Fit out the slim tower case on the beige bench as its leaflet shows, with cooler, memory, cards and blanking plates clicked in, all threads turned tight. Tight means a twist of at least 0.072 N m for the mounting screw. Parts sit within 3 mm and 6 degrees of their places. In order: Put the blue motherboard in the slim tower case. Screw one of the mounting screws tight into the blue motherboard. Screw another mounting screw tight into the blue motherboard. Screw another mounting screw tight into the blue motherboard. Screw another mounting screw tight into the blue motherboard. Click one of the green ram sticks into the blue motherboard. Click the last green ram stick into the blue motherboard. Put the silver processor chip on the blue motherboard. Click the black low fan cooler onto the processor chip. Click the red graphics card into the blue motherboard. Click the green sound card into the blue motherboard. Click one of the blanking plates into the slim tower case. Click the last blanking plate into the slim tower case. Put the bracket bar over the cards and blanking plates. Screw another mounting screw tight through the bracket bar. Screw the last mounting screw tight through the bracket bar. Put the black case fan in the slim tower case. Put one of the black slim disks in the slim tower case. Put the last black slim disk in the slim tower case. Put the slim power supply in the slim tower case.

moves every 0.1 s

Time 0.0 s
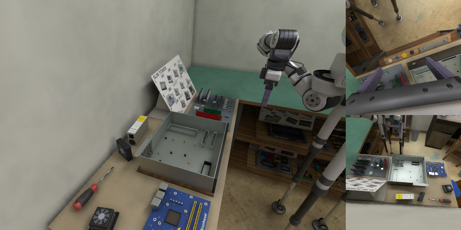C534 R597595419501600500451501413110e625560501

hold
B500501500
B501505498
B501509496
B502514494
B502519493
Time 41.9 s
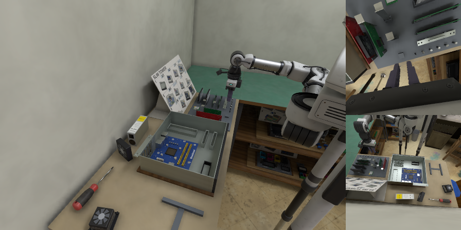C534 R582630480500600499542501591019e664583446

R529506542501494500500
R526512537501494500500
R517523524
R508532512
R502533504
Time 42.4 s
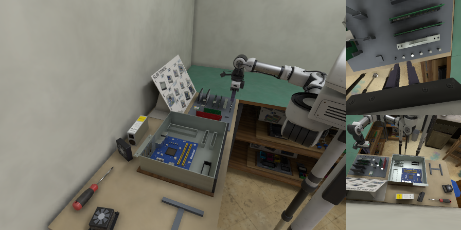C534 R591640494500600499536501593019e667589445

R500528501
R499517500
hold
hold
hold
R500505500
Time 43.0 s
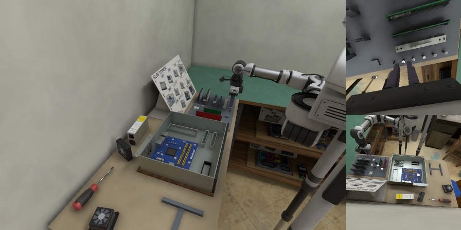C534 R591646494500600500536500593019e667593446

R500511499
R500513499
R501511500
R501510500
R500508500
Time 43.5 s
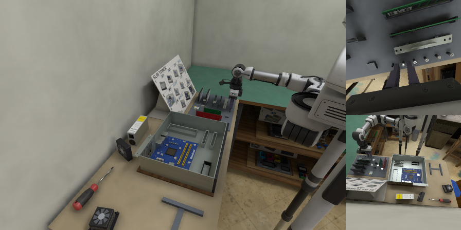C534 R591652494500600500536500593019e667596445

R500505500
hold
hold
R500500500500500500481
hold
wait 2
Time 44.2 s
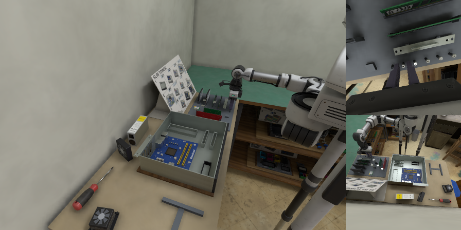C534 R591653494500600500536500593013e667596445

hold
hold
hold
hold
R500488500
R500475500
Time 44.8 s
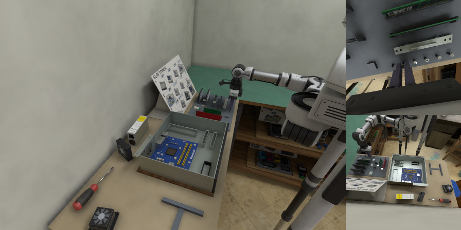C534 R591650494500600500536500593008e667595445

R499460499
R497453496
R489455487500497499500
R480464476499494499500
R471479467499492500500e490491506
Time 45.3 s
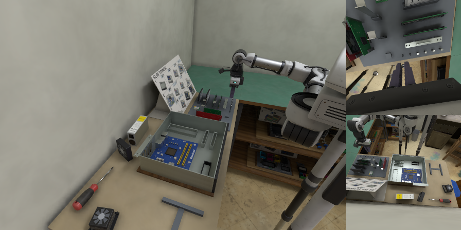C534 R586629487501600500530500595008e665584446

R467492462500491500500e489498508
R465499459500490500500
R465500458500490500500
R465500459499490500500
R465500459499491500500
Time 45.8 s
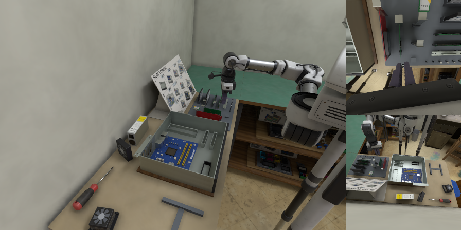C534 R568628465501600500513500599008e657582451

R465500459499491501500
R466500459500491501500
R466500459500490500500
R465500459500490500500
R465500459499491500500
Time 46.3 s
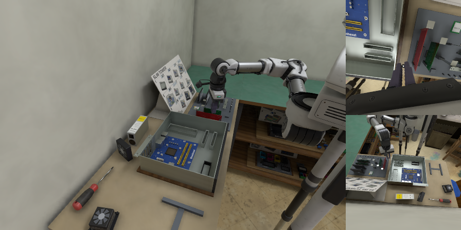C534 R550628443501600501496500600008e640578458

R465500459499491500500
R465501459500490500500
R465501459500490501500
R466504460500490501500
R468509463500490500500e451503504
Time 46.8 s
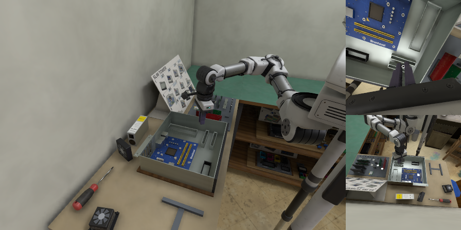C534 R533630421501600501478499598008e615574461

R476520472500493500500e462508503
R485529482e477512503
R494535492
R498536498
R500534500
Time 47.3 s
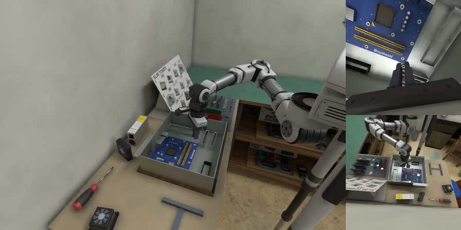C534 R527646414501600501474500597008e602581463

R500528500
R500516500
hold
hold
hold
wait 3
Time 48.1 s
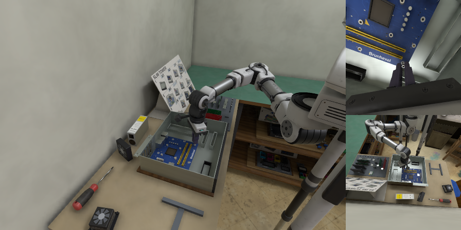C534 R527651414501600501474500597008e602584463

R501504499499500500500
R501508499499499500500
R501508499
R500505499
R499504500
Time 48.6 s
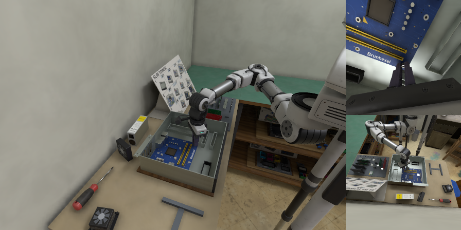C534 R528654414501600500473500596008e602586463

R500504500
R500502500
hold
hold
R500501500
R500502500
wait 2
R500500500
hold
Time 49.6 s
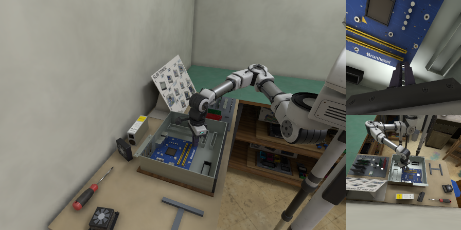C534 R528655414501600500473500596008e602586463

hold
hold
R500500500500500500510
R500500500500500500504
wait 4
R499500499
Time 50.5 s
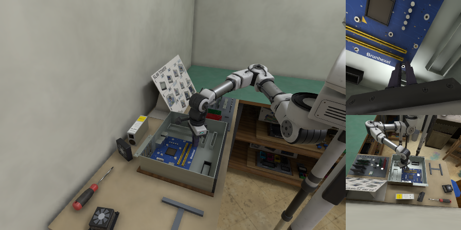C534 R528655414501600500473500596012e602586463

R497501495
R499502494
R507501497
R512501501499500500500
R509500506
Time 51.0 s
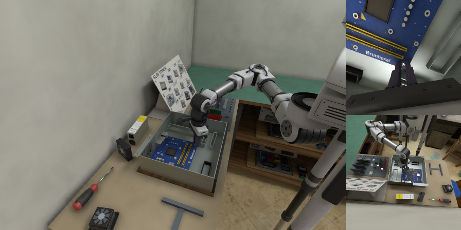C534 R530655414500600500473500596012e603586464

R500500508
R490500505
R486501498
R491500493
R501500492
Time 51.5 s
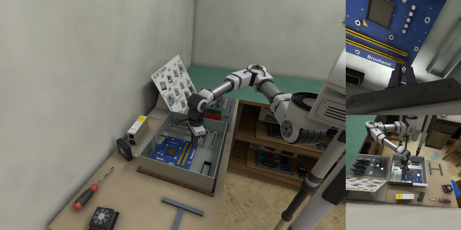C534 R526655413501600499473501596012e601586463

R511500496
R514500501
R509500506
R499500508
R489500505
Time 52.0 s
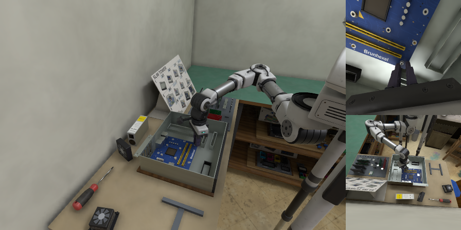C534 R529655415501600499473501596013e605586464

R486500499
R492500494
R501500492
R511500495
R514500501
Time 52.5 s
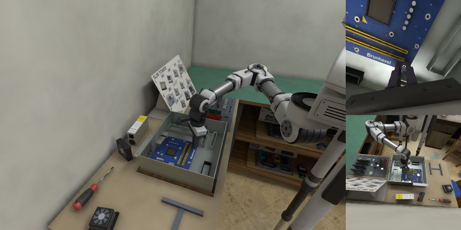C534 R529655414500600500473500596013e602586463

R509500506
R499500508
R489500505
R486500498
R492500494
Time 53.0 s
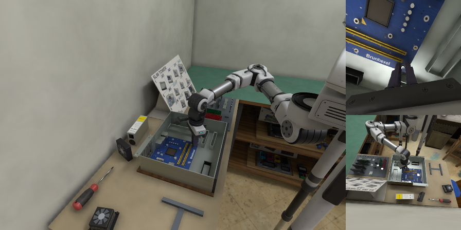C534 R526655414501600499473501596012e602586463

R501500492
R511500495
R513500501
R509499507
R499500508
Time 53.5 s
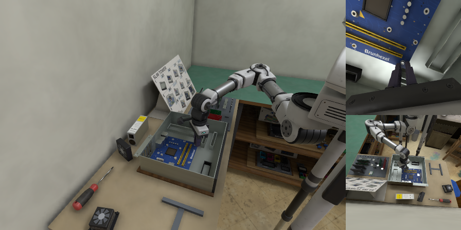C534 R530655415500600500473500596012e604585464

R490500504
R486500499
R491500494
R501500492
R511500495
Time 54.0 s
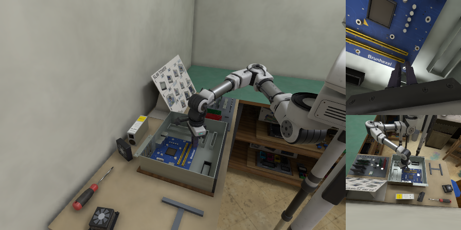C534 R527655413500600500473500596013e601585463

R514500501
R508500506
R499500508
R490500505e493505500
R487500500
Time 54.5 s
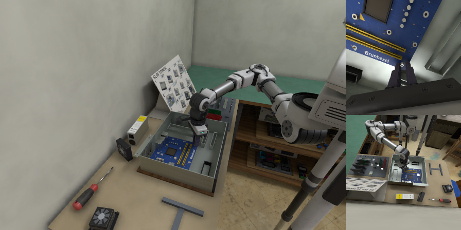C534 R528655414501600499473501596013e603586463

R493500498
R501500498
hold
hold
hold
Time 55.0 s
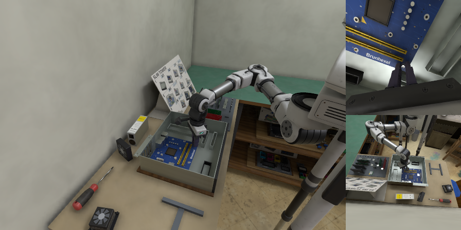C534 R528655414501600499473501596012e602586463

R498501496
R498501493
R505500496
R512500499
R510500505
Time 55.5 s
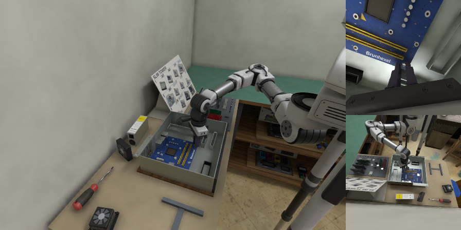C534 R529656414500600500473500596013e603586464

R502500508
R492500506
R487500500
R490500495
R498500492501501501500
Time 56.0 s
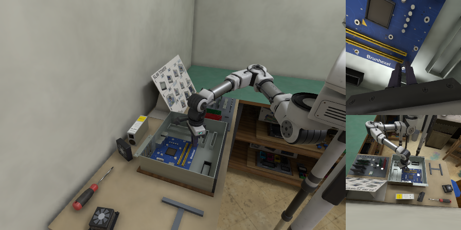C534 R526656413501600499473501596012e601586463

R508500494
R514500499
R511500505
R502500508
R492500506
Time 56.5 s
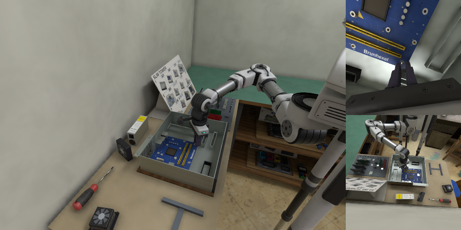C534 R529655415500600500473501596013e605586464

R486500500
R490500495
R498500492
R508500494
R514500500
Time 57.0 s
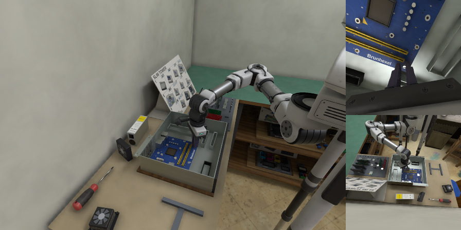C534 R528656413500600500474500597013e601586463

R511500505
R502500508
R492500506
R486500500
R489500495
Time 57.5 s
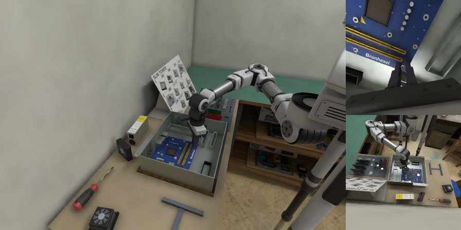C534 R527655414501600499473501596012e602586463

R498500492
R509500494
R514500500
R510500505
R502500508
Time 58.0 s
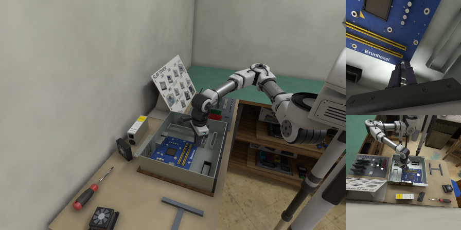C534 R530656414500600500474500596012e604585464

R492500506
R486500500
R489500495
R499500492
R509500494
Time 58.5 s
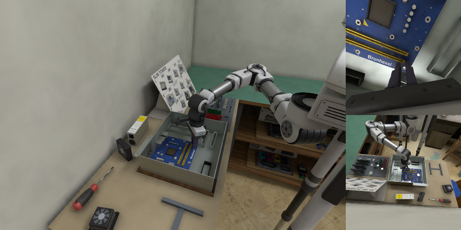C534 R527655413500600500474500597013e601585463

R514500500
R510500505
R502500508
R492500506e495504500
R486500501e487505500
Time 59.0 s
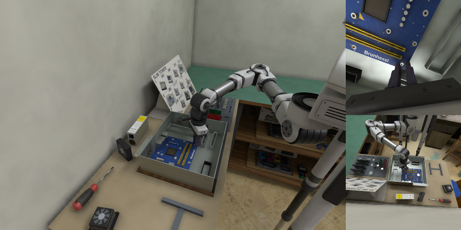C534 R528655415501600499473501596013e604586464

R491500498
R500500498
R503500499
R501500499
hold
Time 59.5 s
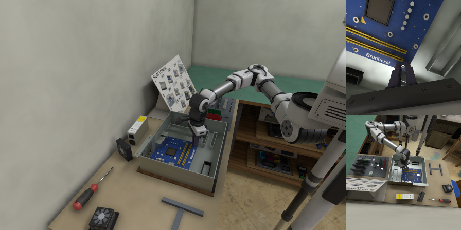C534 R528655414500600500474500596012e602586464

hold
R498500496
R498500493
R504500496
R511500499
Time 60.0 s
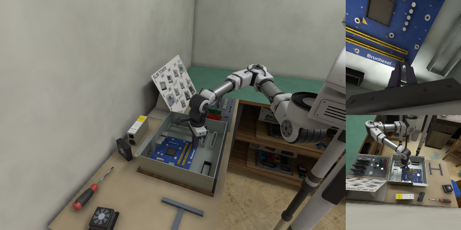C534 R528656413500600501474499597013e601586463

R511500504
R503500508
R493500506
R487501500
R489500494
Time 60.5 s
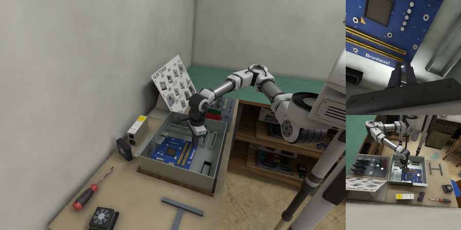C534 R527656414501600499473501596012e602586463

R498500491
R508500494
R514500499
R512500505
R504500508
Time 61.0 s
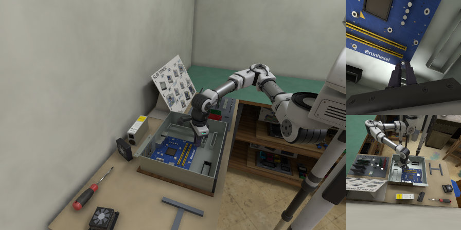C534 R530655415500600500474500596012e604586464

R492500506
R486501500
R489500494
R498500491
R509500494
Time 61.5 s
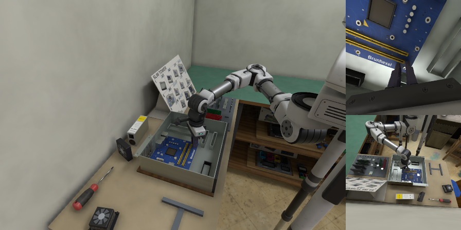C534 R526656413500600500474500596013e600586463

R514500499
R511500504
R502500508
R492500506
R487501500
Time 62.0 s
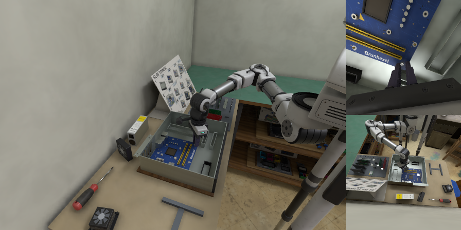C534 R528655414500600499473501596013e604586464

R492501498
R500500498501498500500
R503501498500487500500
R502501499500476500500
R501500500500470500500
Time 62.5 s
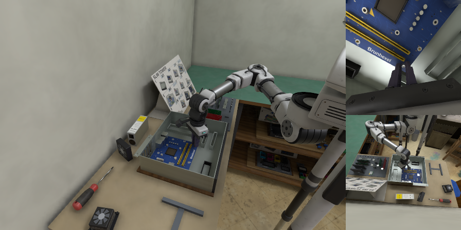C534 R528656414501600500452500588012e602586463

R499500500500471500500
R499501500500481500500
hold
hold
R500500500500501500488
hold
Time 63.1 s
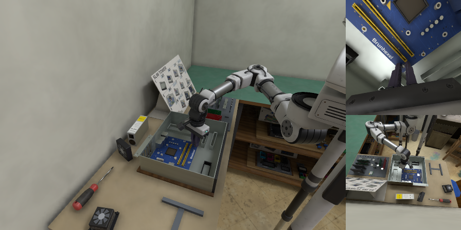C534 R527656414501600500434501575012e602587463

hold
hold
hold
hold
hold
hold
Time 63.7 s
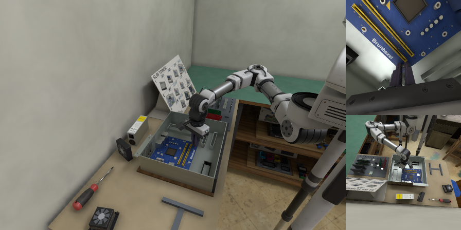C534 R527656414501600500434500575008e602587464

R500501500500505500500
R500500500500509500500
R500500500500512500500e500502500
R500500500500512500500
R500500500500509500500
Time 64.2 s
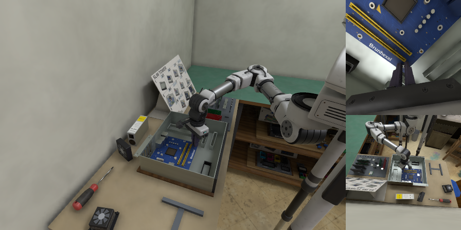C534 R527656414501600500448500585008e602587463

R500500500500506500500
R500500500500505500500
R500500500500499500500
hold
hold
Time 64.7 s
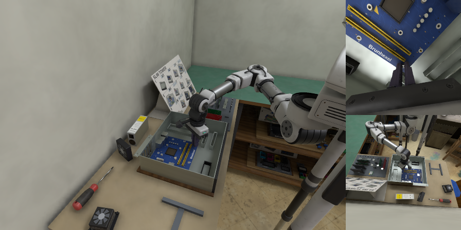C534 R527656414501600500449500586008e602587463

hold
hold
R500500500500507500500
R500500500500514500500
R500500500500518500500
R500500500500518500500
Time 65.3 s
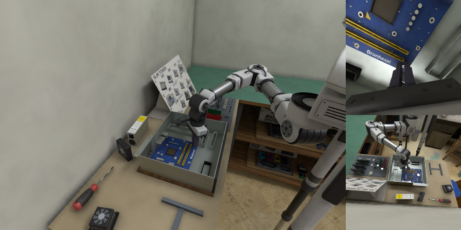C534 R527656414501600500467500594008e602586463

R500500500500518500500
R500500500500518500500
R500500500500518500500
R500500500500518500500
R500500500500518500500
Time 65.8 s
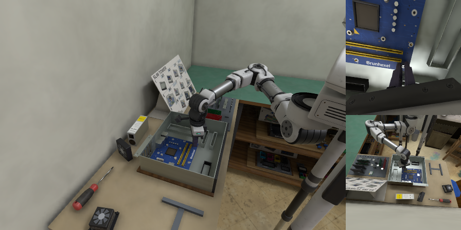C534 R527656414501600500499500600008e602585463

R500500499500518500500
R500500499500518500500
R500500499500517500500
R500500499500511500500
hold
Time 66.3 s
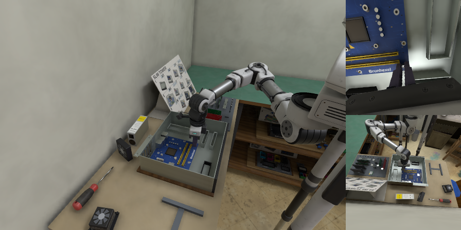C534 R527656414501600500525499597008e601584463

hold
R500500499499500500510
R500500499499500500505
hold
hold
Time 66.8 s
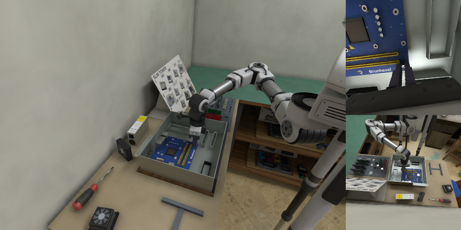C534 R527656414501600500525500597016e601584463

hold
hold
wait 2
R500489500
R500475500
R501460501
